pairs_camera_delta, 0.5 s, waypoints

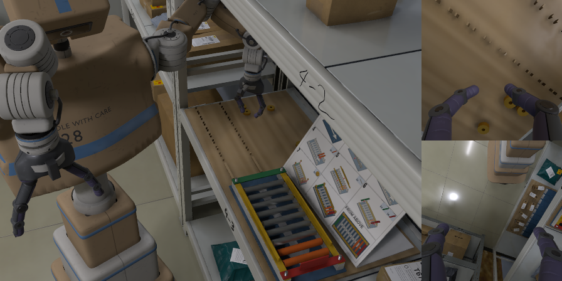R -263 118 786, 0 77 64, 79 -39 48, 126, tips 0 -74 146, 0 74 147. L 142 -105 1654, -1 77 63, -85 -34 41, 39, tips 0 28 146, 0 -28 147. Base. Camera 1046, 0 -77 -64

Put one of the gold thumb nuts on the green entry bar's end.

R: position x=+0 y=+0 z=+0 | L: position x=-2 y=-37 z=+62 rotation rx=+0.2 ry=-6.5 rz=-6.0 grip=-1 index index_x=+0 index_y=+0 index_z=+0
